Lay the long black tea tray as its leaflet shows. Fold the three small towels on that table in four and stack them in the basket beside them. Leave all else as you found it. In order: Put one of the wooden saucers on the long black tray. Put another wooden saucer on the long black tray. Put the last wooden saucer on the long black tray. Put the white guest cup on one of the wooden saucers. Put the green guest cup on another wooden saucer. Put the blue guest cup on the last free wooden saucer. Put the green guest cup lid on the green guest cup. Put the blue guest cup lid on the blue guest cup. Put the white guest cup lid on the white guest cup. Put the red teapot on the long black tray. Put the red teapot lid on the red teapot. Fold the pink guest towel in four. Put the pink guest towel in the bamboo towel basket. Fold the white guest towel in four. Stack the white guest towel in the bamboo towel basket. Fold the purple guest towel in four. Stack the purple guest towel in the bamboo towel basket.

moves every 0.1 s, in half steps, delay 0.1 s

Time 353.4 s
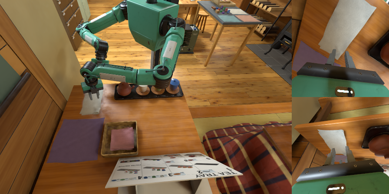C550 R421656429488583446598517505038e376621535 L422661384488599497587512548030e520609378

R490460538496498489500 L489486513504470493500
R492464534495496491500 L489488513504470493500
R495468529496498494500 L491490513504470493500
R497478521498498495500 L491492513504470491500
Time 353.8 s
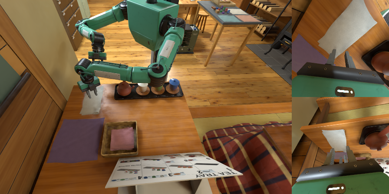C550 R419648436495582443599510507038e373619545 L419659387494600498574506567030e514608380

R499486511499498497503 L492492512504470493500
R499494506 L491492513503470495500e475492510
R501496503 L491494513502470496503
L491496513501468498500
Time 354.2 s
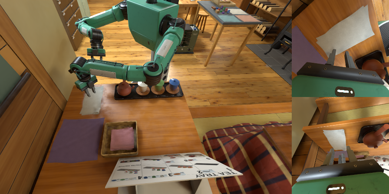C550 R419646439497582443599509508041e372618547 L417657389499600500556501583030e509607382

L490498515500468500505
L493498514500470500500
L494500513500470500500
L494504513498468499500
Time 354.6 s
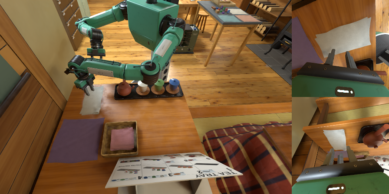C550 R419646439497582443599509508041e372618547 L414657392500600500535500594035e507608384

L494504513498468499503
L496504513500468500500
L496504513500470500500
L497504512500472500500
